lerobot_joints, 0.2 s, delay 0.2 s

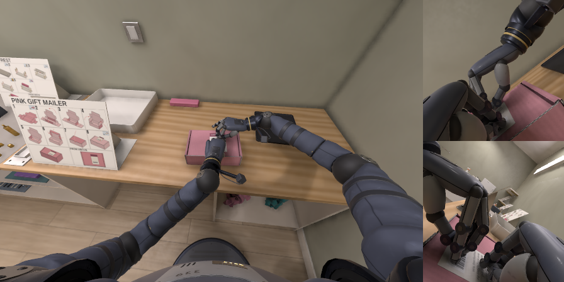R joints 60 34 -71 70 139 -54 -86, 575 -37 887, 2 57 -82, 2 82 58, 0, tips 14 47 118, 26 48 125, 4 47 125, -12 47 121, -28 90 109. L joints 14 7 -51 114 -36 -61 47, 516 -42 883, 61 -12 -79, -77 16 -62, 0, tips 13 -50 120, 24 -49 125, 3 -52 125, -13 -47 121, -28 -49 109. Torso joints 665. Base. Head 0 49. Camera 127 0 1374, 66 0 -75, 0 -100 0
{"right_j1.pos": 60.4, "right_j2.pos": 33.6, "right_j3.pos": -71.1, "right_j4.pos": 70.5, "right_j5.pos": 139.2, "right_j6.pos": -54.1, "right_j7.pos": -85.6, "right_grip.pos": 0, "right_thumb_x.pos": 14.5, "right_thumb_y.pos": 47.5, "right_thumb_z.pos": 117.8, "right_index_x.pos": 26.4, "right_index_y.pos": 47.8, "right_index_z.pos": 124.9, "right_middle_x.pos": 3.7, "right_middle_y.pos": 47.4, "right_middle_z.pos": 124.6, "right_ring_x.pos": -12.2, "right_ring_y.pos": 46.7, "right_ring_z.pos": 121.4, "right_little_x.pos": -27.8, "right_little_y.pos": 89.8, "right_little_z.pos": 109.0, "left_j1.pos": 14.1, "left_j2.pos": 6.7, "left_j3.pos": -50.9, "left_j4.pos": 113.9, "left_j5.pos": -35.9, "left_j6.pos": -61.2, "left_j7.pos": 47.1, "left_grip.pos": 0, "left_thumb_x.pos": 13.4, "left_thumb_y.pos": -50.1, "left_thumb_z.pos": 119.7, "left_index_x.pos": 24.1, "left_index_y.pos": -48.7, "left_index_z.pos": 125.2, "left_middle_x.pos": 3.0, "left_middle_y.pos": -52.0, "left_middle_z.pos": 124.8, "left_ring_x.pos": -12.8, "left_ring_y.pos": -47.2, "left_ring_z.pos": 121.2, "left_little_x.pos": -27.8, "left_little_y.pos": -49.1, "left_little_z.pos": 109.3, "t1.pos": 664.7, "forward.pos": 0.0, "left.pos": 0.0, "turn_left.pos": 0.0, "pan.pos": -0.1, "tilt.pos": 48.6}

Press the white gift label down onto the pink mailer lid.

{"right_j1.pos": 61.1, "right_j2.pos": 35.0, "right_j3.pos": -71.0, "right_j4.pos": 73.4, "right_j5.pos": 138.5, "right_j6.pos": -53.6, "right_j7.pos": -82.9, "right_grip.pos": 0, "right_thumb_x.pos": 8.3, "right_thumb_y.pos": 40.8, "right_thumb_z.pos": 120.1, "right_index_x.pos": 26.1, "right_index_y.pos": 48.6, "right_index_z.pos": 125.2, "right_middle_x.pos": 3.5, "right_middle_y.pos": 47.0, "right_middle_z.pos": 125.3, "right_ring_x.pos": -12.2, "right_ring_y.pos": 46.8, "right_ring_z.pos": 121.5, "right_little_x.pos": -27.6, "right_little_y.pos": 89.8, "right_little_z.pos": 109.3, "left_j1.pos": 14.7, "left_j2.pos": 6.1, "left_j3.pos": -50.7, "left_j4.pos": 115.5, "left_j5.pos": -34.7, "left_j6.pos": -63.3, "left_j7.pos": 45.2, "left_grip.pos": 0, "left_thumb_x.pos": 10.4, "left_thumb_y.pos": -45.1, "left_thumb_z.pos": 120.7, "left_index_x.pos": 24.8, "left_index_y.pos": -50.5, "left_index_z.pos": 126.1, "left_middle_x.pos": 3.2, "left_middle_y.pos": -52.3, "left_middle_z.pos": 125.0, "left_ring_x.pos": -12.8, "left_ring_y.pos": -48.1, "left_ring_z.pos": 121.2, "left_little_x.pos": -27.8, "left_little_y.pos": -49.0, "left_little_z.pos": 109.3, "t1.pos": 664.5, "forward.pos": 0.0, "left.pos": 0.0, "turn_left.pos": 0.0, "pan.pos": -0.1, "tilt.pos": 48.6}
